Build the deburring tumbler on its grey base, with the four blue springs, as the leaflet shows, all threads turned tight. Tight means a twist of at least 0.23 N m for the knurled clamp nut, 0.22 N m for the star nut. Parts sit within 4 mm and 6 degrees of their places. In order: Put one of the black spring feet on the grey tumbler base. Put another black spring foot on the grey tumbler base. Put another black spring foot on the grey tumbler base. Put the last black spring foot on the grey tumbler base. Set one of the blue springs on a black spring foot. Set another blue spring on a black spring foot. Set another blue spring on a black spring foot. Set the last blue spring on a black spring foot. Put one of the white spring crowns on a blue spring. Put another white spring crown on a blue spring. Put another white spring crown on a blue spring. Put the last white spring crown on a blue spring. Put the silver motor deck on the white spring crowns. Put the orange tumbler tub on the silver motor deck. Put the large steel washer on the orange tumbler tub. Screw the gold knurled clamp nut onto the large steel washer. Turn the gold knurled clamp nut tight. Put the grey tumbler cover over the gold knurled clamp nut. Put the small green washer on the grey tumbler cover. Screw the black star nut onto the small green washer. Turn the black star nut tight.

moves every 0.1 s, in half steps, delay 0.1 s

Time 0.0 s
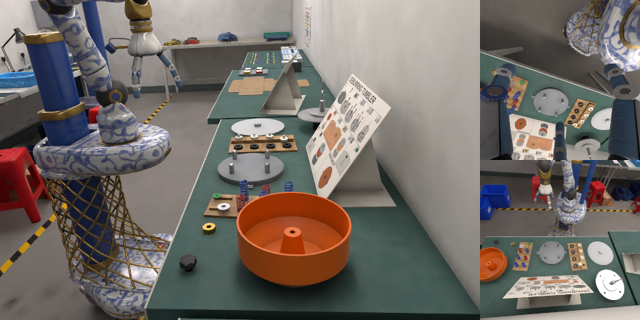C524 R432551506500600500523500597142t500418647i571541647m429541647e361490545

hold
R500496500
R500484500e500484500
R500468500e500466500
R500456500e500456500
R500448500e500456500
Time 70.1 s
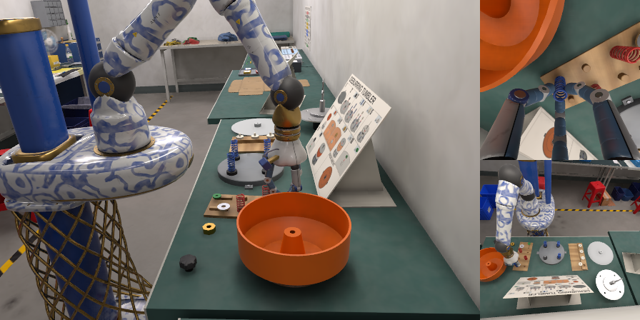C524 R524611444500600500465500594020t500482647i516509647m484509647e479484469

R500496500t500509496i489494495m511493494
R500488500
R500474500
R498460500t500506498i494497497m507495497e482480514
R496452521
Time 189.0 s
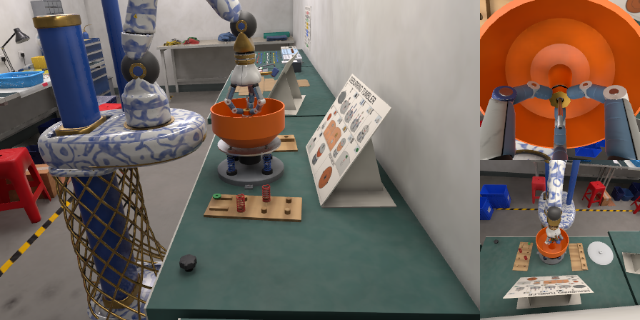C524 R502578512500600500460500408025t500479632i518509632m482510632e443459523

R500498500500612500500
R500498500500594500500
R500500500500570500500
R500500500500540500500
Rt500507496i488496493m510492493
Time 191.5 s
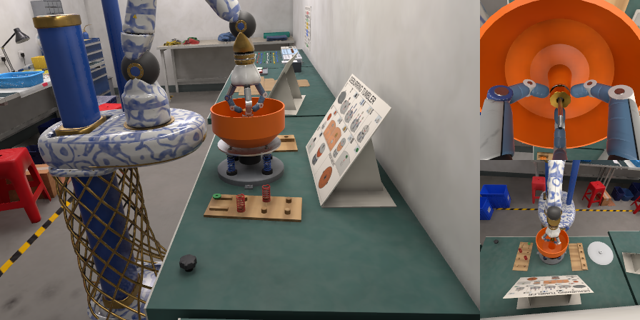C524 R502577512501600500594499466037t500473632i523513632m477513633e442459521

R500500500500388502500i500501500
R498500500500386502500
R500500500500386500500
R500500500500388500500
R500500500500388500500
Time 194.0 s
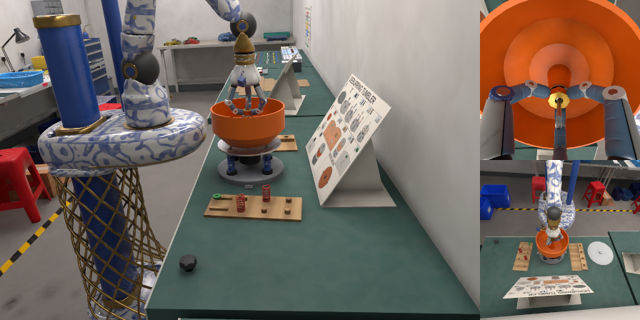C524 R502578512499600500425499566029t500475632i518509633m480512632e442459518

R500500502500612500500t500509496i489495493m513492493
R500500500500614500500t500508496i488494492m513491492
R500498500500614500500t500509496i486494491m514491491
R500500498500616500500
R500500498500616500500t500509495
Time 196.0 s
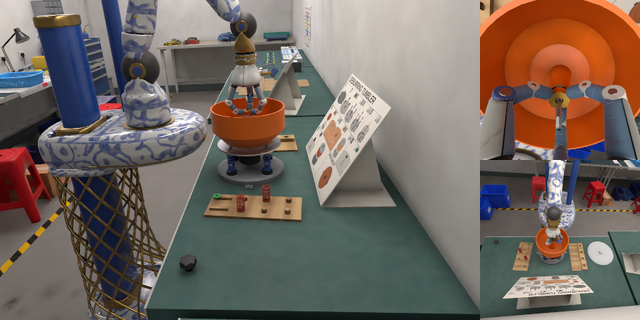C524 R502578512500600500470500405025t500479632i518508632m483512632e443459522

R496500501498614500500
R496500503498610500500e501500514
R496500503500594500500
R498500502500572500500
R498500502500540500500
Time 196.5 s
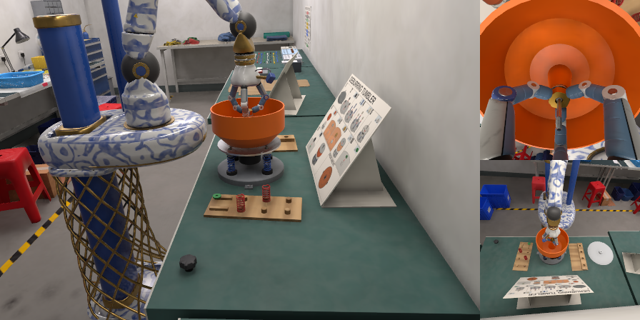C524 R502578512500600500404500471025t500479632i518508632m483512632e443459524

hold
Ri484496491m513490490
hold
Rt500506497i488496494m510492493
R498500502500496502500t500502499i496499498m504497498
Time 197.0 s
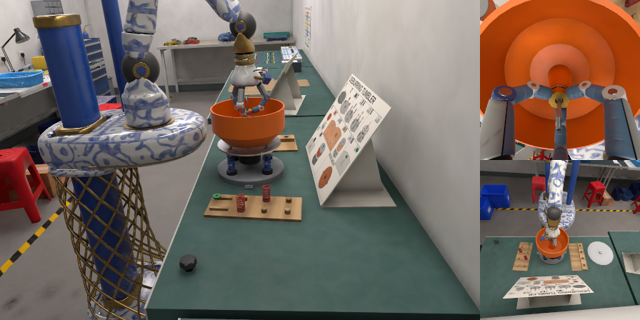C524 R502578512500600500402500482025t500479632i518508632m483512632e443459525

R498500502500490502500t500499500i501500500m500501500
R498500502500472500500t500499500i501501500m499501500
R498500502500450500500t500498500i502501500m498501500
R500500500500422500500t500498500i502501500m498501500
R500500500500398500500t500496500i503502500m496502500
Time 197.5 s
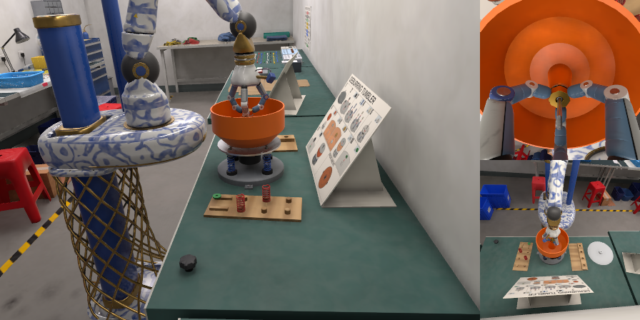C524 R502578513500600500411500455030t500476632i520510633m481512633e443459524

R500500500500388500500m497502500
R500500500500388500500t500499500
R500498500500388500500i502501500m499501500
R500498500500386500500i501501500m499500500
R500500500500386500500i500502500
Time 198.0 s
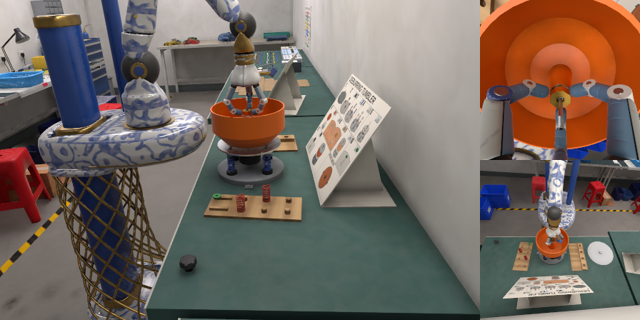C524 R502578513500600499494500400037t500474632i523512633m478514633e443459523

R500500500500388500500t500499501m499499500
R500500500500388500500
R500500500500388500500
R500500500500388502500
R500500500500386502500
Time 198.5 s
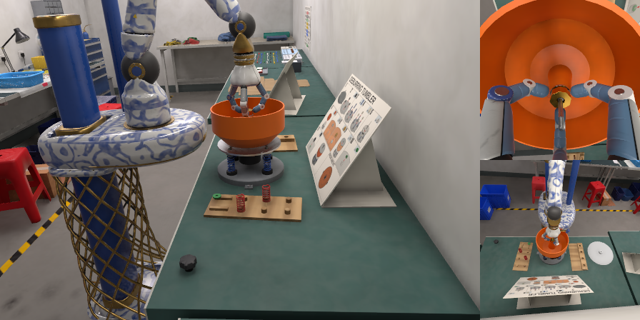C524 R502578513501600500584499446038t500473633i523513633m477513633e442459522

R500500500500386500500
R500498500500388500500
R500498500500388500500
R500500500500386500500
R500500500500386500500
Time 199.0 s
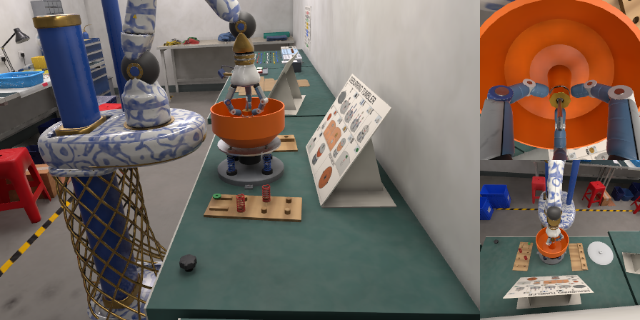C524 R502578513500600500588499548038t500473633i523513633m477513633e442459521

R500500500500386500500
R500500500500388500500
R500500500500388500500
R500500500500388500500
R500500500498386500500
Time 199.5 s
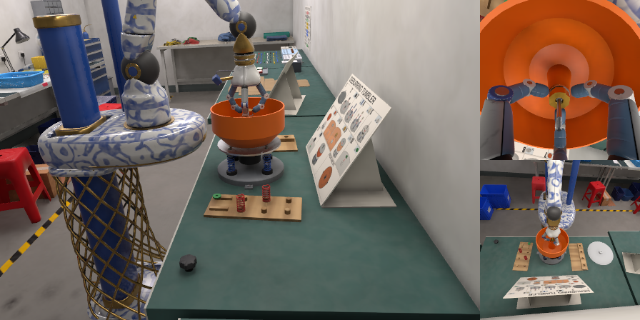C524 R502578513500600501500499600038t500473633i523513633m477513633e443459520

R500498500498386500500
R500498500500390500500
R500500500500408500500
R500500500500430500500
R500500500500460500500
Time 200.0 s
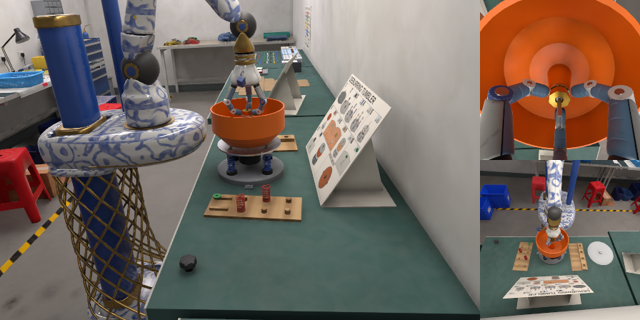C524 R502578513500600500418500557038t500473633i523513633m477513633e443459519

hold
R500500500
hold
Rt500503500i497498500m502498500
R500500500500504500500t500506500i495497500m504497500
R500500500500506500500m504497500
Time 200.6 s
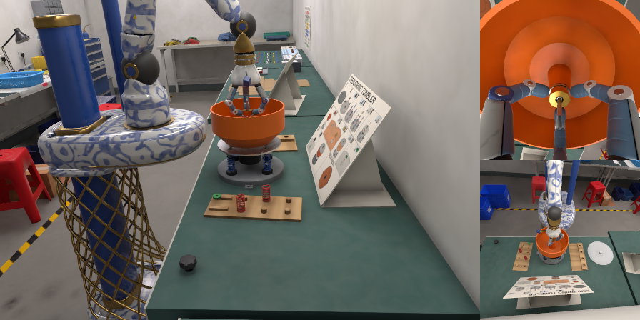C524 R502578513500600500412500547035t500474633i522513633m478513633e443459519

R500500500500508500500t500504500i495497500m505498500
R500500500500510500500t500498499i500500499m505498500
R500500500500518500500i500500499m505498500
R500500500500532500500t500502498i495497497m503498498
R500500500500564500500t500507497i490495495m507496495
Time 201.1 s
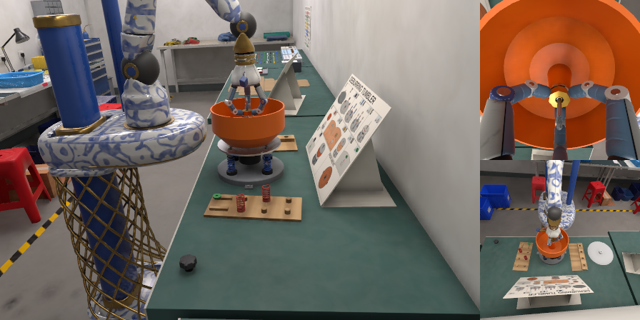C524 R502578513500600500419500559029t500475632i520511633m483510633e443459519

R500500500500596500500t500510496i487493493m510493492
R500500500500612500500t500510495i487493492m512492491
R500498500500614500500t500510495i486492491m513491490
R500498498500614500500
R500498498500614500500
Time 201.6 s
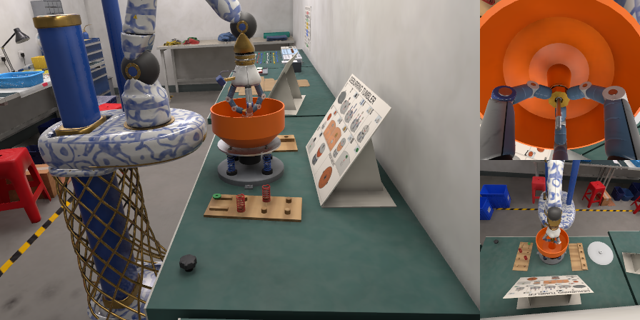C524 R502578513500600500499500600025t500478632i517510632m484511633e443459519

R498500498500614500500
R498500498500614500500
R498498498500616500500
R496498501500614500500
R496500501500614500500
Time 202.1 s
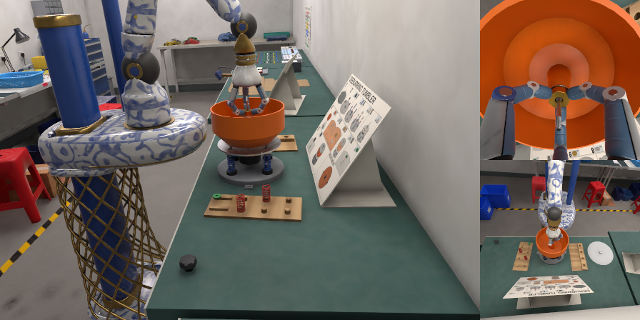C524 R502578513500600500588500548025t500478632i517511632m483511633e443459520

R496500501500614500500
R496500501500614500500
R496500501500614500500
R496500503500614500500
R496500503500616500500
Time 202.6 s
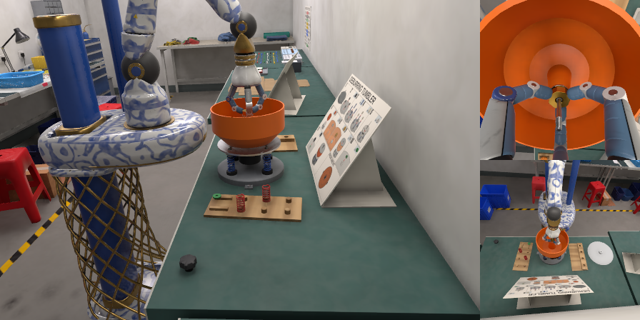C524 R502578512500600500584500446025t500479632i517511632m484511633e443459522

R496500503500614500500
R496500503500614500500
R496500503500614500500
R499500504500614500500
R499500504500614500500
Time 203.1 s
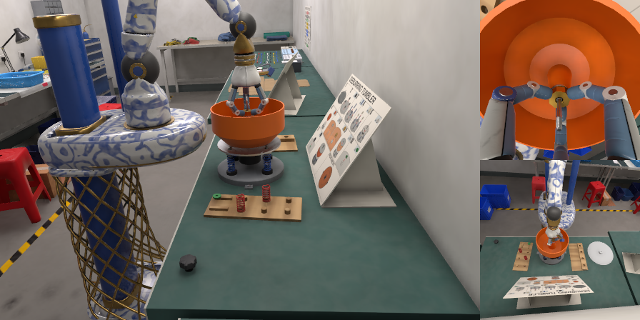C524 R502578512500600500492500400025t500479632i518510632m484512633e443459523

R499500504500614500500
R501500504500616500500
R500500502500612500500i484494490m511488490
R500500502500594500500
R502500500500574500500t500510494i482496490m508484490
